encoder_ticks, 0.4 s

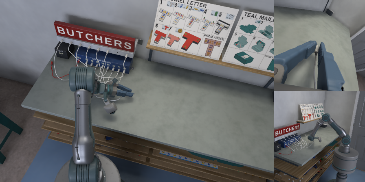R joints -10 43 112 98 -70 143, 571 -138 69, 19 -91 -36, -95 -27 18, 11. Torso joints 104. Base. Camera -221 -194 1255, 57 1 -82, 12 -99 7
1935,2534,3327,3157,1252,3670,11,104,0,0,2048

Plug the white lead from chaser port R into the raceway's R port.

1903,2431,3386,3020,1337,3616,0,104,0,0,2048
